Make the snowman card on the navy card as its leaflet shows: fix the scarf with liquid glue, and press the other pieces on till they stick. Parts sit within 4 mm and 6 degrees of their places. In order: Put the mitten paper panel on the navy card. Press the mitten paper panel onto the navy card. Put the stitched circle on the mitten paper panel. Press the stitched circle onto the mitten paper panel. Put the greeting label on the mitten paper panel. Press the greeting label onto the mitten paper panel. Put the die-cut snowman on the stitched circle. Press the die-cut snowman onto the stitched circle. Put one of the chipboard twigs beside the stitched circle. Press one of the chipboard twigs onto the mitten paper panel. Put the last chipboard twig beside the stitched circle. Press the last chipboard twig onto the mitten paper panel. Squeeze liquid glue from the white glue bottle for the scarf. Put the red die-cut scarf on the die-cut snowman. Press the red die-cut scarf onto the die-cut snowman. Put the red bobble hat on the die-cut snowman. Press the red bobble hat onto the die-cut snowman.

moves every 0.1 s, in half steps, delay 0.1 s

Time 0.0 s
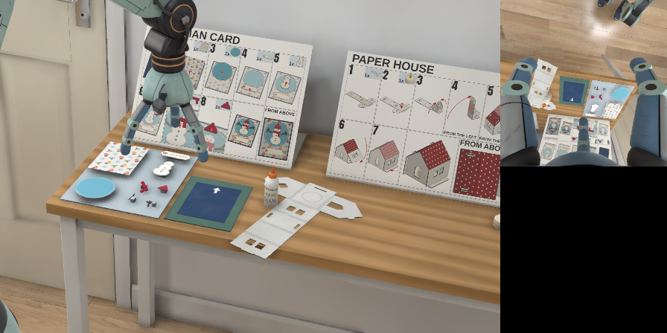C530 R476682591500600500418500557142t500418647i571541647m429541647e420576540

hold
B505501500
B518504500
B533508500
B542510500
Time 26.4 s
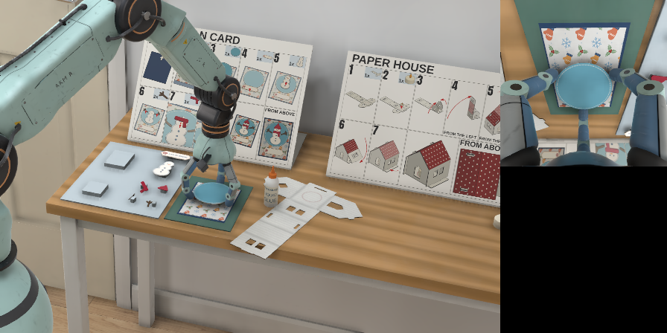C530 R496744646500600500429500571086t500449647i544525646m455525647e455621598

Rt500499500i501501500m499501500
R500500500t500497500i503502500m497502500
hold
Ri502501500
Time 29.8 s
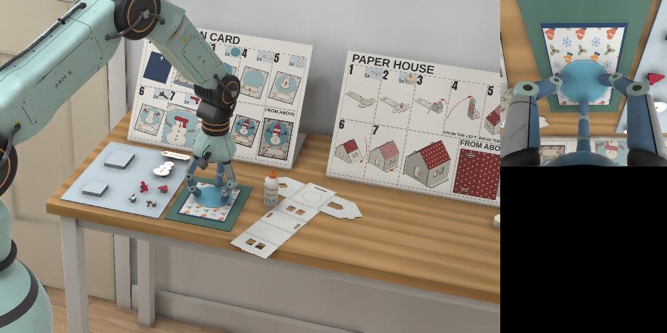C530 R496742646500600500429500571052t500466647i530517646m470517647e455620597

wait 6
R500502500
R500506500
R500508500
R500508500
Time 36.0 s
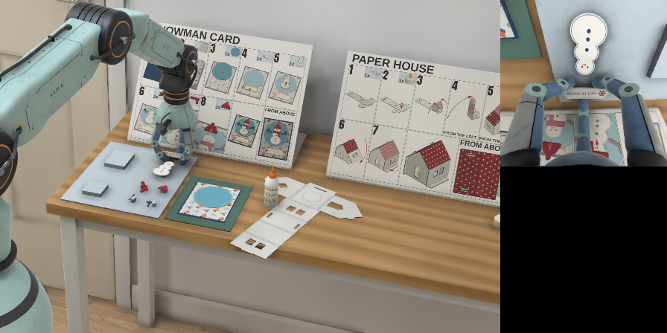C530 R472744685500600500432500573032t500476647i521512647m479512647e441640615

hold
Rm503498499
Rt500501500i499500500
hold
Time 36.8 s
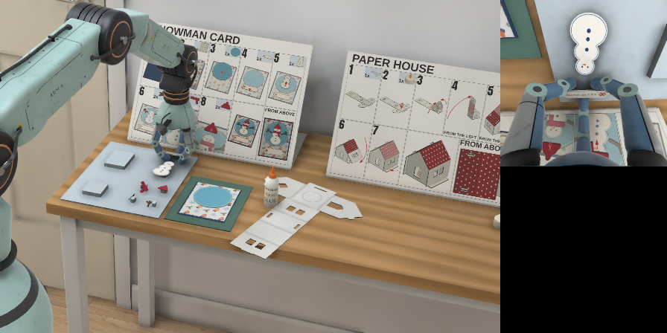C530 R472744685500600500432500573030t500477646i519511646m479512646e441640615

Rt500494500
Ri503502500m498501500
hold
Rt500501500
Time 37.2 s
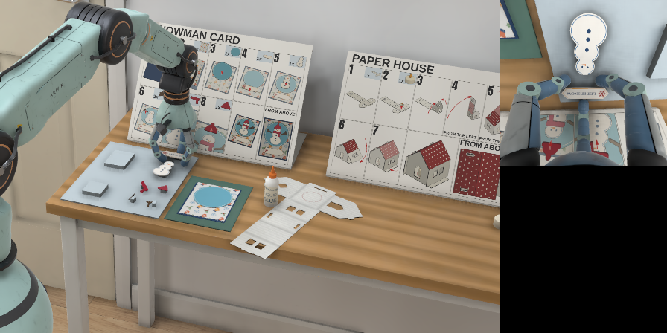C530 R472744685500600500432500573047t500468647i526515647m473516646e441640615

Rt500501500
Ri501501500
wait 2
R501494502
R502488504
R503478507i499500500
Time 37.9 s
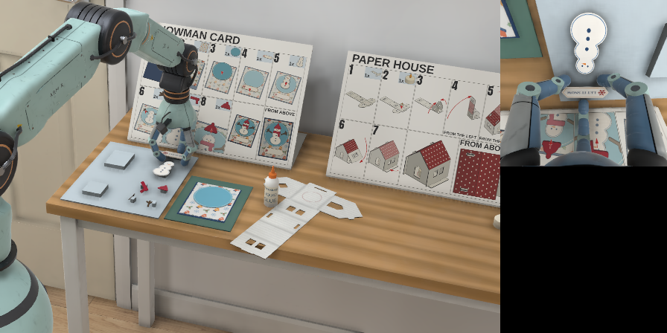C530 R472743685500600500432500573047t500469647i528516647m473516646e441640615

R502472510i499499500
R500476506
R502484504
hold
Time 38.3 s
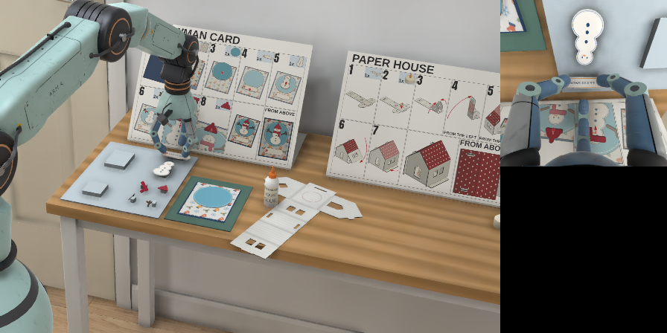C530 R472738686500600500432500573047t500469647i527516646m473516646e440639614

hold
hold
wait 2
R500496500500502500500
R500492500
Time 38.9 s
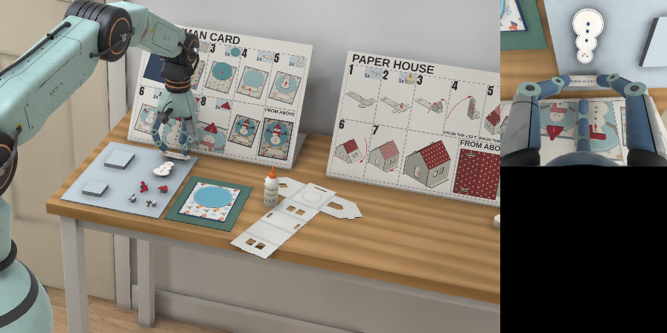C530 R473738687500600500432500573046t500469647i527515646m473516646e440638614

R500498500
R500508500
hold
hold
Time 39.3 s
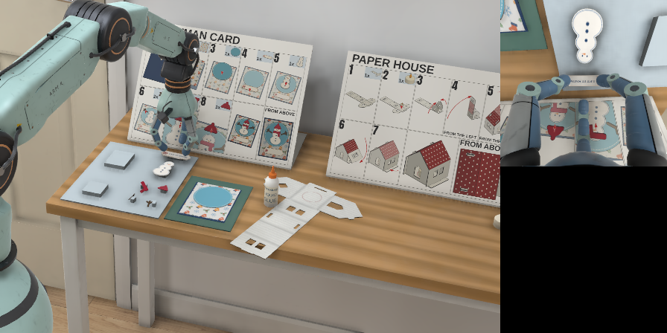C530 R473738687500600500432500574046t500469647i527515646m473516646e440638614

hold
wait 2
R498510494
R495520489
R499524492
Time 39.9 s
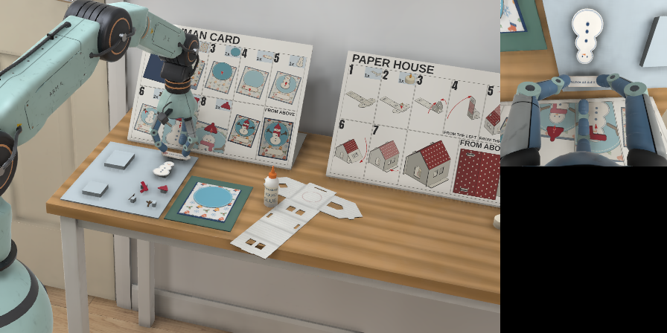C530 R472739686500600500432500574046t500469647i527515646m473516646e441638614

R500524496
R499520498
R500512500
hold
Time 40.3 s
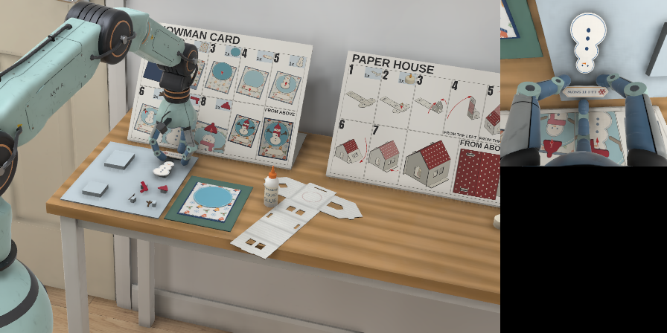C530 R472744685500600500432500574046t500469647i527515646m473516646e441640615

hold
Rt500506500i495497500m505497500
Rt500502500i498499500m502499500
Rt500505498i493496498m506496498
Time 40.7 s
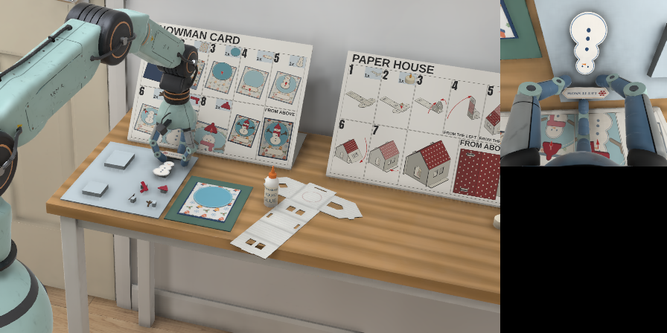C530 R472744685500600500432500574042t500471647i525514647m475515647e441640615

Rt500506498i492496497m507496497
Ri493496498m507496498
hold
Rt500502500
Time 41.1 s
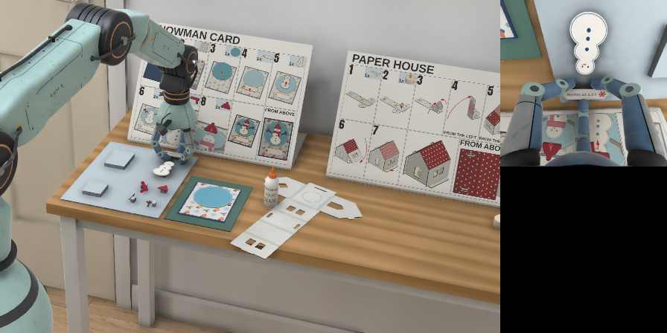C530 R472744685500600500432500574030t500477645i519510645m479512645e441640615

R500500500500492500500t500502500i497499499m505498499
R500500500500484500500t500503500
R500500500500482500500i497499500m505497499
R500500500500484500500t500502500i497499500
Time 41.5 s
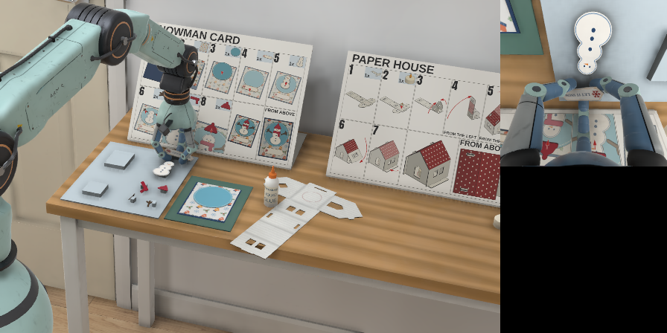C530 R472744685500600500427500568025t500479645i517509644m481511645e441640615

R499496498500488500500t500502500m505497499
R499496498500492500500i497499499
Rt500502500m506498498
R500498500t500502500i498499500m507497498
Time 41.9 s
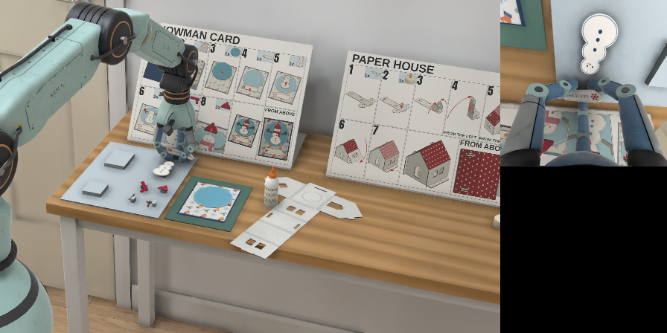C530 R472744685500600500422500562021t500481645i514508644m481510646e441640615

hold
Rt500502499i498499500m507497497
hold
Rt500498501i503501501m503499499
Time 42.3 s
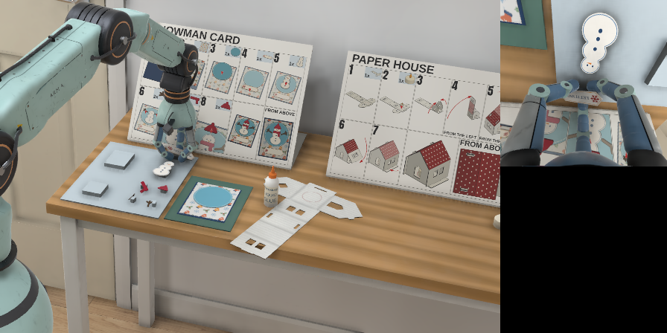C530 R472744685500600500422500562018t500484645i512507644m482509646e441640615

Rt500490502i510505502m496503500
Rt500486502i514508503m492506501
Rt500488501i512507502m492506500
hold
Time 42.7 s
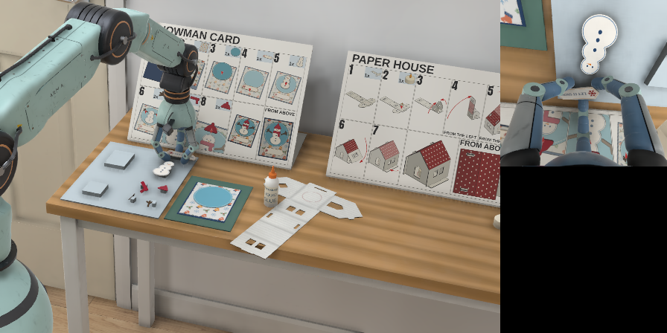C530 R472744685500600500422500562036t500473646i522512646m477513646e441640615

Rm497502500
hold
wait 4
R500498500
R499494503
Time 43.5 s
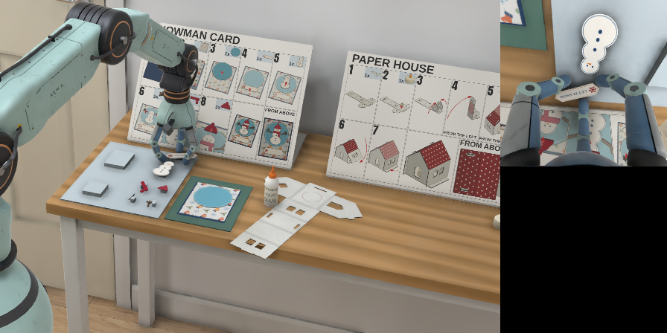C530 R472743685500600500422500562046t500469647i527515647m473516646e441640615

R500488504
R502480506
R503476507
R502480506
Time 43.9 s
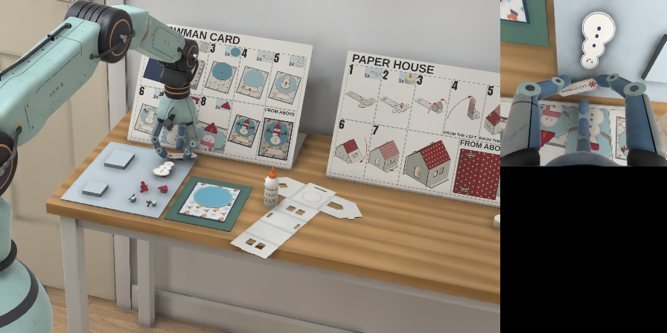C530 R472740686500600500422500562046t500469647i527515647m473516646e441639614

R500486506
hold
hold
hold
hold
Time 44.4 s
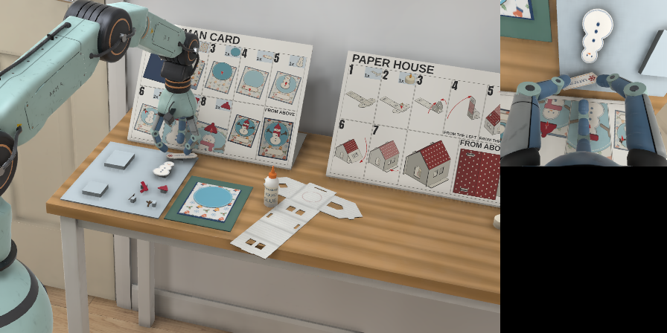C530 R473738687500600500422500562046t500469647i527515647m473516646e440639614

hold
R500496500
R502494499500502500500
R503494501500514500500
R503494503500528500500
R504496505500544500500
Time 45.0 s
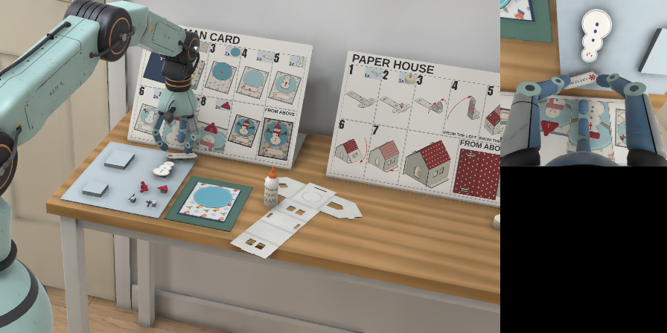C530 R473737687500600500425500566046t500469647i527515647m473516646e441638614

R507498506500556500500
R507500506500560500500
R504502505500562500500
R504504505500552500500
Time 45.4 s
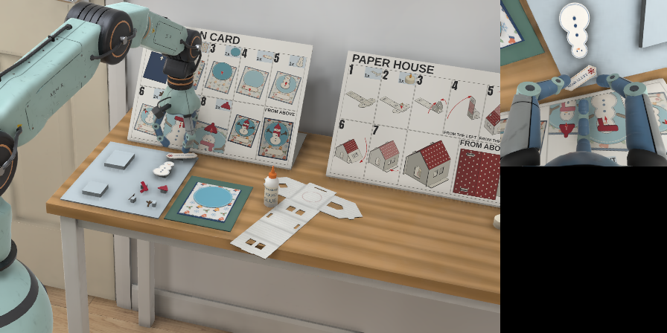C530 R474736688500600500456500590046t500469647i527515647m473516646e441640615

R503506503500538500500
R503508501500524500500
R501508502500512500500
hold
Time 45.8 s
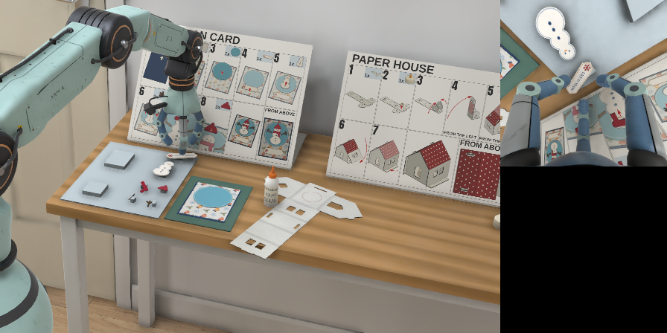C530 R475737689500600500485500599046t500469647i527515647m473516646e441642615

hold
hold
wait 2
R501510497
R502520495
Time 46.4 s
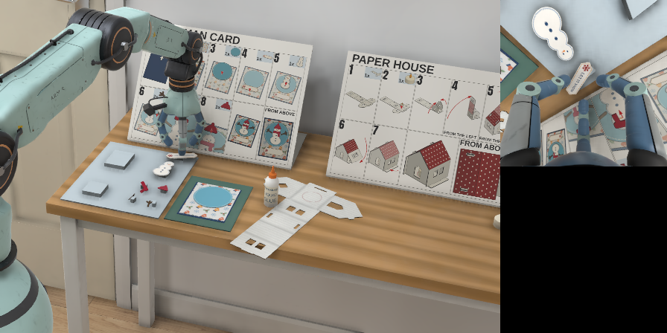C530 R475738689500600500487500599046t500469647i527515647m473516646e441643615

R502526495
R501524497
R502518499
R502512499
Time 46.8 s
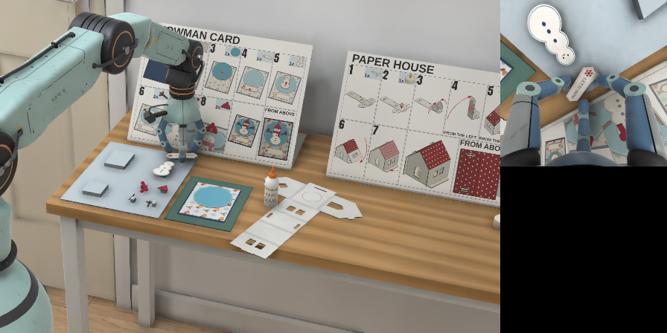C530 R475743688500600500487500599046t500469647i526516647m473516646e442645615

Ri501499500
hold
Rt500506500i496496500m505497500
Rt500502500i499498500m502499500
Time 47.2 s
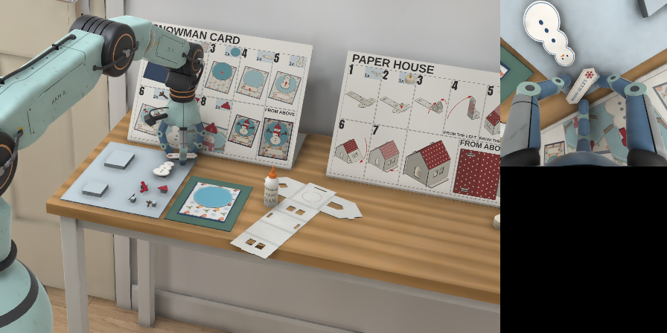C530 R475744688500600500487500599046t500469646i526517646m473516646e442646616

Rt500505499i494495498m506496498
Rt500508497i489492496m510494496
Rt500509497i488491496m511494496
hold
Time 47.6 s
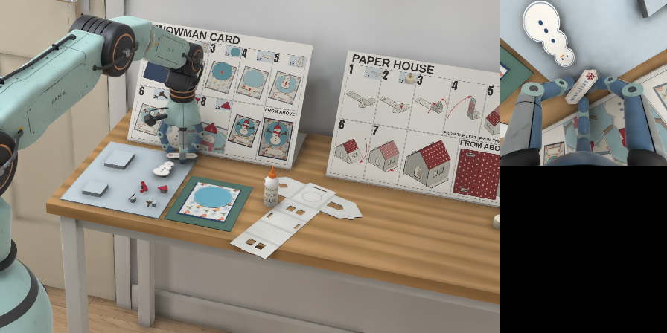C530 R475744688500600500487500599030t500477645i520514645m481511644e442647616

Rt500505499i494493498m505496499
Rt500503500i494494498m504498500
R499500498500502500500t500503500i495494498m503498500
R499500498500508500500t500504499i495493497m503498499
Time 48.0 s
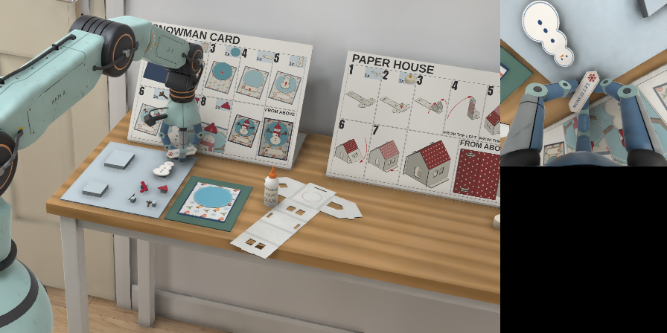C530 R475744688500600500487500599017t500482644i514512644m488507643e442647616

R502500499500514500500t500504499i495493498m503498499
R502498499500518500500t500504499
R500498500500518500500t500504499i496494498
R500496500500512500500t500505499i496494498m502499499
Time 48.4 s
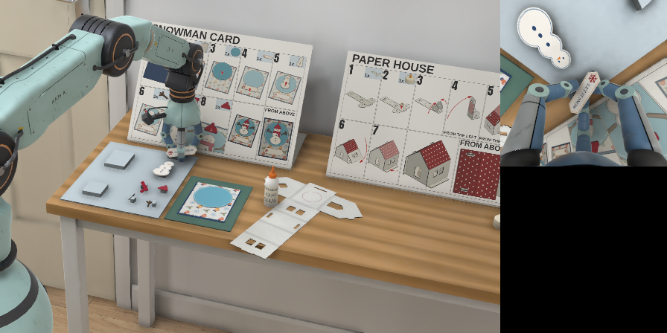C530 R475744688500600500498500600012t500483644i510510644m491506642e442646616

R500496500500506500500m502498499
R500496500t500504499i498496499m501499500
Rt500501500i503498501m497502502
Rt500499501i505499502m495503503
